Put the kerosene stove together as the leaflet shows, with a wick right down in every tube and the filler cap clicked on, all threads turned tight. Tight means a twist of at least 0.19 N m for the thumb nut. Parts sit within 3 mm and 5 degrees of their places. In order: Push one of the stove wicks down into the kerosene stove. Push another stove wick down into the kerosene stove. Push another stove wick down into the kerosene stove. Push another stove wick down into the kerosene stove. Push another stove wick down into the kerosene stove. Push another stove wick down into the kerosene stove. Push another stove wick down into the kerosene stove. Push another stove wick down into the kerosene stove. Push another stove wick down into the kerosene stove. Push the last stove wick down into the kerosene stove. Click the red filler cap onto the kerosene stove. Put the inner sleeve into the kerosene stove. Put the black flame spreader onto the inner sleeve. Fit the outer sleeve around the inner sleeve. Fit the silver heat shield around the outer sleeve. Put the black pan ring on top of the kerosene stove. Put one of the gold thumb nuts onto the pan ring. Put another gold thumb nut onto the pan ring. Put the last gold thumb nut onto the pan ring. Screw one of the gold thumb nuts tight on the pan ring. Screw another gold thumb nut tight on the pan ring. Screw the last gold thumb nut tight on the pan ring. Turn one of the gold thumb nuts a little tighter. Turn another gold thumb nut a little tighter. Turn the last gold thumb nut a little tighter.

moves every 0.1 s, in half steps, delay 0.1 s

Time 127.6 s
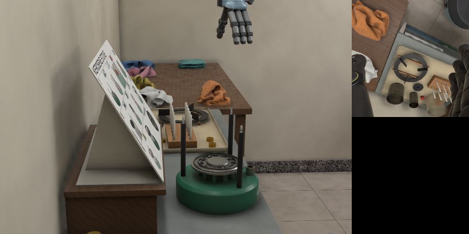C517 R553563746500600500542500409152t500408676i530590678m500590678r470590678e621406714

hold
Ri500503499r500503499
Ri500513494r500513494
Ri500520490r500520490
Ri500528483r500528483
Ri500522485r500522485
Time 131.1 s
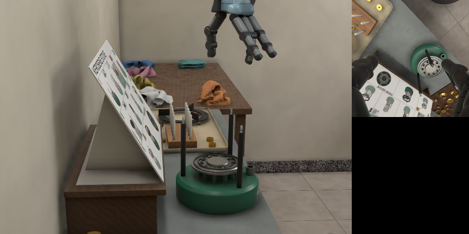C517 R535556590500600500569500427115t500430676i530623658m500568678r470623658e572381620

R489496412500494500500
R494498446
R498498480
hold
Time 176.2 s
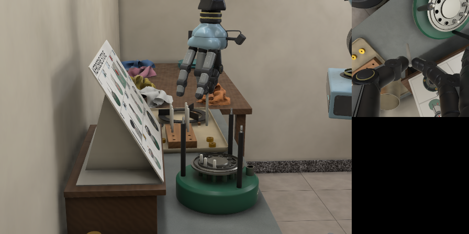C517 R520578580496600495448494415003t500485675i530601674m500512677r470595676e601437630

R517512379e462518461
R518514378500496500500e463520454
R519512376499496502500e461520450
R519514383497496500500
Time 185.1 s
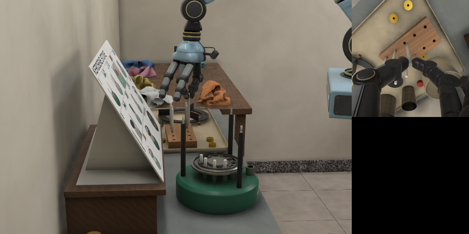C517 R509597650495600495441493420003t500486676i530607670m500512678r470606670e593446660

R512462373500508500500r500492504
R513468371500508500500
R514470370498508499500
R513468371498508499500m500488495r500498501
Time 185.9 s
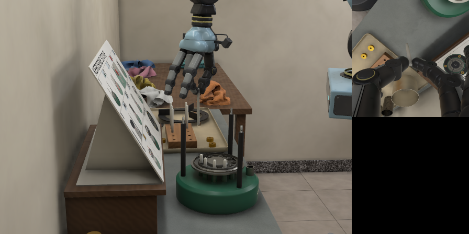C517 R515581596495600496432493427003t500486676i530599675m500512678r470595676e599438634

R522480373497506500500
R536494374497506500500
R551508378
R562522386500504500500
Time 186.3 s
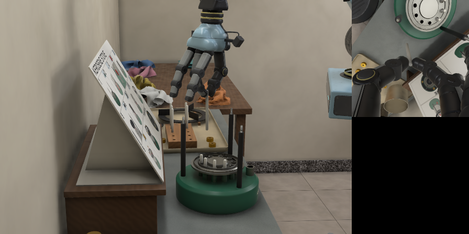C517 R520577568495600496428493431003t500486676i530599675m500512678r470595676e599438625

R566532397500504500500
R554542423
R537544452
R516528479
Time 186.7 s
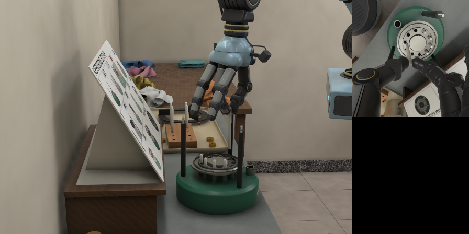C517 R533583546495600496426494433003t500486676i530599675m500512678r470595676e596440615

R505508494
hold
hold
hold
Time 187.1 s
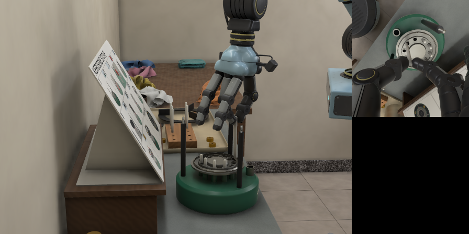C517 R536587544495600496426493433003t500486676i530599675m500512678r470595676e594441613

R500500500
R500502500
R496504499
R496506499
R498510499
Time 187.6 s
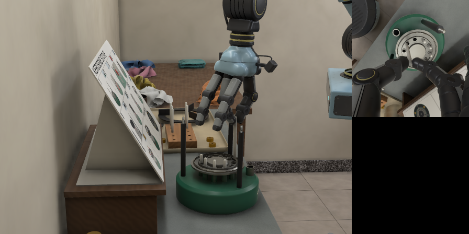C517 R535588544495600496427493432003t500486676i530599675m500512678r470595676e593441613

R500518500
R500526500
R500536503
R500546503
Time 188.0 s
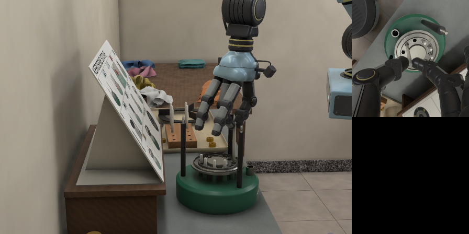C517 R535591543495600496427493432003t500486676i530599675m500512678r470595676e591443612

R502556501
R502564501
R502564501
R500560503
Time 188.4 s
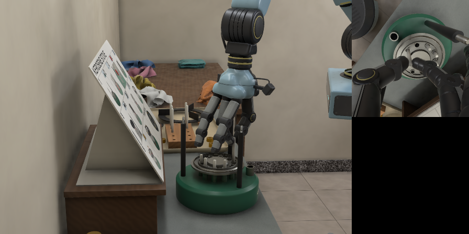C517 R535603544495600496426494433003t500486676i530599675m500512678r470595676e584447608

R502544501t500504499m500494498
R502522501t500501500m500500501
Rt500499500m500501500
hold
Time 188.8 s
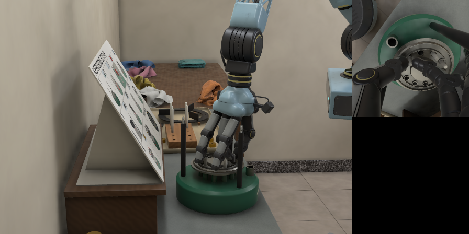C517 R535613544495600496426493433004t500485676i530599675m500512678r470595676e578451604

Rt500499499m500501499
Rt500498500
Rt500496500m500503500
Rt500495500m500503500
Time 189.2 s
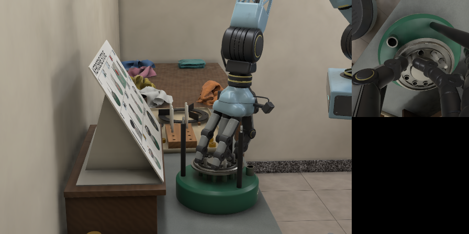C517 R535613544495600496426493433007t500484675i530599675m500514678r470595676e579451604

Rt500495500m500502500
Rt500495501
hold
R500500500t500496501
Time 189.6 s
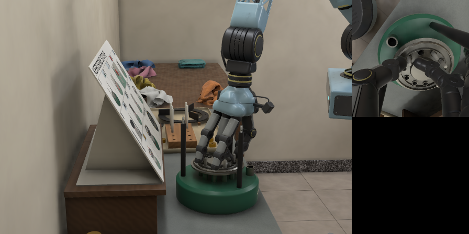C517 R535612544495600496427493433012t500481675i530599675m500516678r470595676e579451604

hold
hold
Rt500498501
R500484500
R500456500
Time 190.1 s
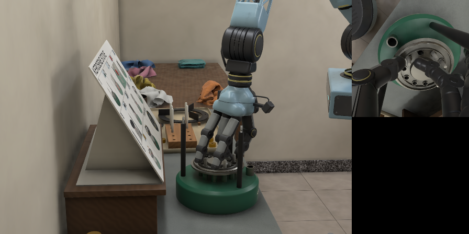C517 R535612544495600496426493433014t500479675i530599675m500516678r470595676e579451604

R500420500t500501500i500510494m500501500r500511494
R502392501t500502500i500514491r500517491
R496380512500496500500i500515490r500520488
R488380531500486500500i500514490r500516489
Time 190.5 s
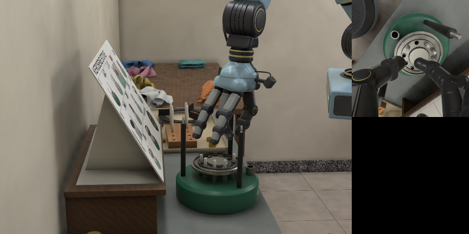C517 R535594544494600495427493432014t500479676i530609669m500517678r470608670e588444610

R479402554500474497500t500499500i500512490m500502500r500512491
R473436575500464497500i500509493r500509493
R467462586500460497500i500506495m500502500r500505495
R464478596501456498500t500499500r500502498e509496554
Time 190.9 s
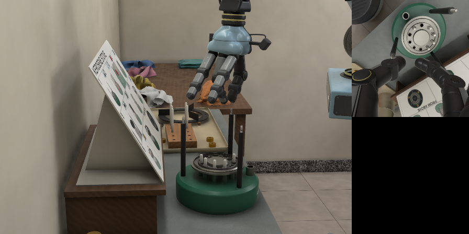C517 R531576557495600494443492418016t500479676i530623658m500519678r470623659e602437621

R461488604501454498500r500502498
R458506611501454498500i500501499r500503497
R458524614500454500500r500505496
R458538614500454500500
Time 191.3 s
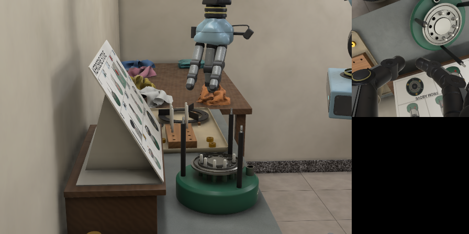C517 R522575579498600493473493404018t500479676i530623659m500519678r470621660e602437632

R460544615500454500500
R459548612502456501500r500501499
R460548611502456501500
R460548611503456500500
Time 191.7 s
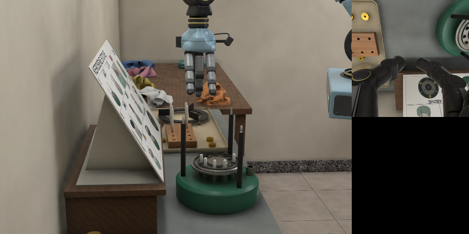C517 R513584603500600492507492401018t500478676i530623659m500519678r470625656e594442647

R461548614502458501500
R459548612502458501500
R460548611502456501500
R459548610502456501500
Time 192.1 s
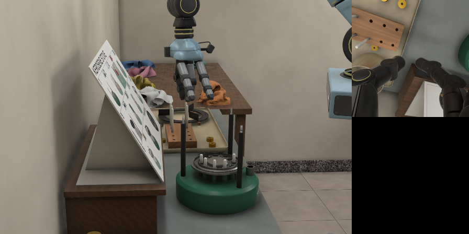C517 R504595627503600493539493408018t500478676i530623659m500519678r470625657e586451663

R460548611502456501500
R464542599502462501500
R472534579502470501500
R481522548502480501500
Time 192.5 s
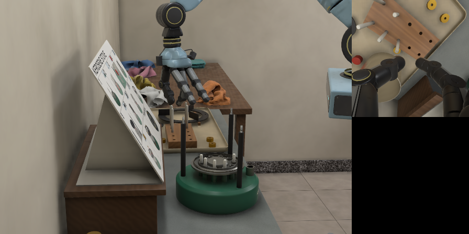C517 R496604650505600494565492424018t500478676i530623659m500519678r470625657e580463680

R493508520
hold
hold
hold
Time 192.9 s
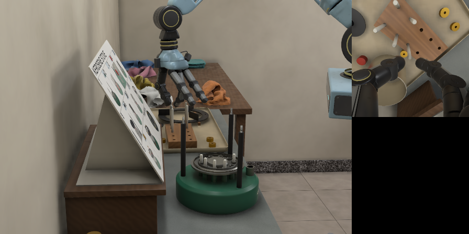C517 R494606654505600495570493429018t500478676i530623659m500519678r470625657e578467684

hold
R501514498e494510508
R501528498t500502500m500499500
R501534498t500503499i500501499m500497499r500499501
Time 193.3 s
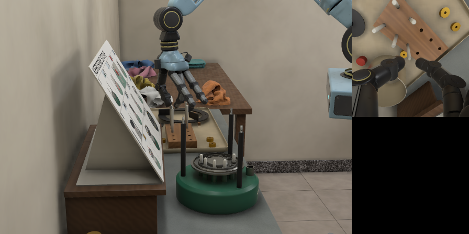C517 R494608654505600495569493428018t500478676i530623659m500519678r470625657e578467684

R501528498t500505498i500498501m500492497r500495504
R501516498t500503500i500502498m500498500r500499500
Rt500504500m500498501r500501499
Rt500503501m500499502
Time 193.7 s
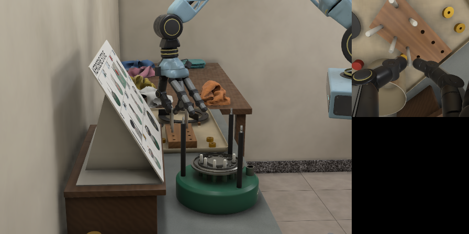C517 R494613654505600495569493428009t500482675i530620662m500515677r470622659e575470685

Rt500504501m500497501
Rt500504500m500495500
Rt500501500m500499500
Rt500502499i500502498m500495498r500498501
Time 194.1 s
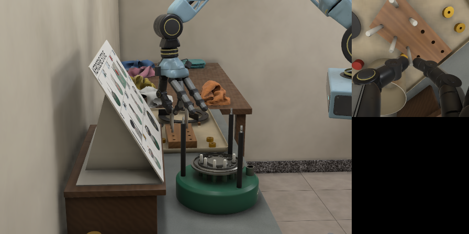C517 R494613654505600495569493428005t500485676i530622660m500514679r470625657e575470685

Rt500505498i500499501m500490496r500493506
Rt500507497i500494505m500488495r500493506
R500498500i500492506r500492506
R500486500t500508497i500491507m500488495r500492506
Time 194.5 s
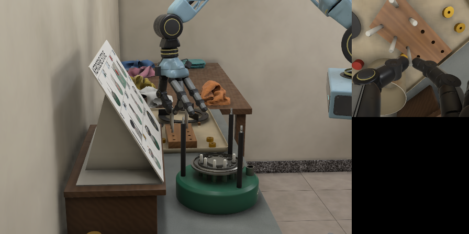C517 R494613654505600495569493428003t500486676i530618663m500512678r470619662e575470685

R500470500i500492506r500492506
R501444498i500493505r500492505
R503424490i500496502r500492505
R508420456r500492505
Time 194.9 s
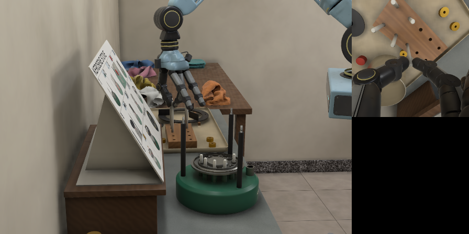C517 R494604653504600495569494428003t500486676i530608670m500512678r470608669e578467684

R517430419i500499501r500492505
R519448393i500494503r500492504
R522460386498502499500
R523468381i500497501r500496502
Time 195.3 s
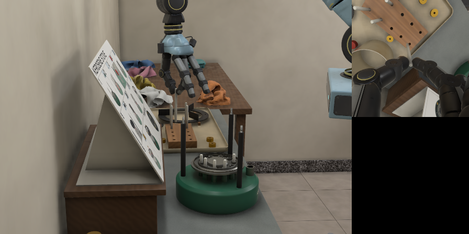C517 R498591635504600495569494428003t500486676i530604672m500512678r470599674e584458675

R523468381i500496502r500497501
R523468381i500495502r500497501
R524466383500502500500
R525468383
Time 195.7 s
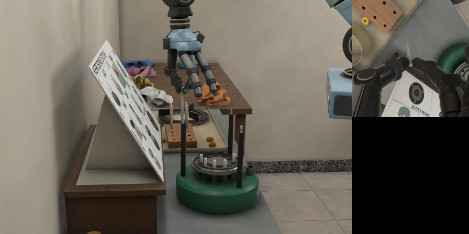C517 R504583607504600495568494427003t500486676i530597675m500512678r470594676e584451659

R523468381i500497501
R523472381
R523478381498502499500
R524492380
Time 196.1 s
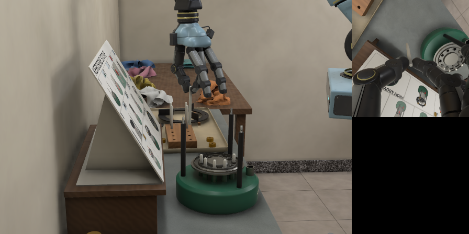C517 R509577585504600495568494427003t500486676i530595676m500512678r470594676e584449650

R523508379e465514450
R523522381e456522449
R521532390
R518542418
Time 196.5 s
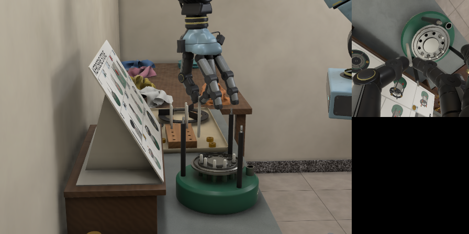C517 R515581556505600495567493426003t500486676i530594676m500512678r470594676e574452635

R511544450
R504528478
hold
hold
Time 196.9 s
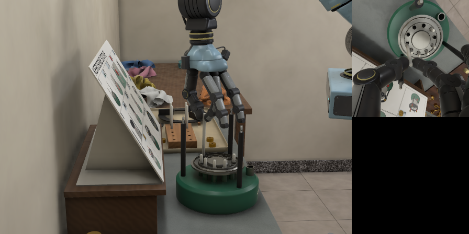C517 R516587549505600495567493426003t500486676i530594676m500512678r470594676e570455631

R500500503
hold
hold
R502500501
R502504501
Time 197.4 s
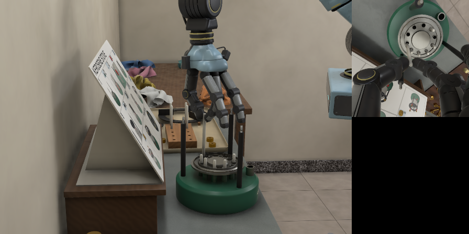C517 R516587549505600495567493426003t500486676i530594676m500512678r470594676e570455631

R500510500
R500516500
R500522500
R500528500
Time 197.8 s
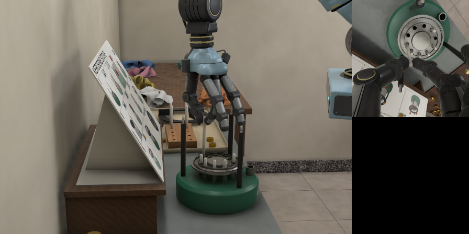C517 R516590549505600495567493426003t500486676i530594676m500512678r470594676e569456631

R500540500
R500552500
R500562500
R499564502
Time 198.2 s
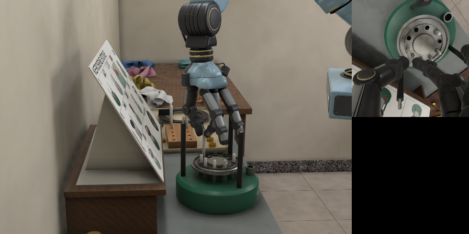C517 R516599549505600495567493426003t500486676i530594676m500512678r470594676e565460629

R500562500
R500554500t500506498m500491497
R502532501t500502499m500497499
R500510500t500499500m500501500
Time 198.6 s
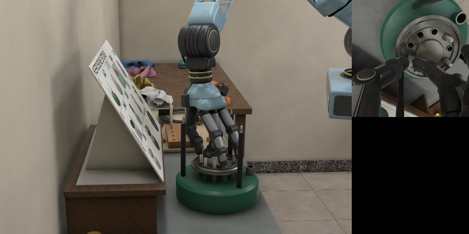C517 R516612549505600495567493426004t500486676i530594676m500513678r470594676e558466626

hold
R500500500t500499500m500501500
Rt500499500
Rt500496500m500503500
Rt500495500m500503500
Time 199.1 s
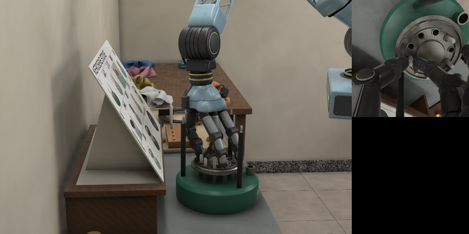C517 R516612549505600495567493426006t500485676i530594676m500514678r470594676e558466626

Rt500494500
hold
Rt500495501
Rt500495501
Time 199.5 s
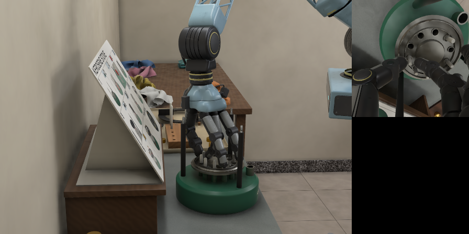C517 R516612549505600495567493426013t500480675i530594676m500517678r470594676e558466626

Rt500498501i500509496r500509496
Rt500501500i500518491r500518491
Ri500515491r500515492
R500494500i500515490r500515490
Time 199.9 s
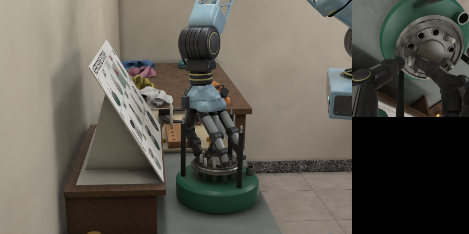C517 R516612549505600495567493426015t500479676i530609669m500517678r470609669e558466626

R502470501i500512491r500512491
R499440504t500501500i500511492r500511492
R492410517i500507494r500507494
R483398535t500499500i500505496m500502499r500504496
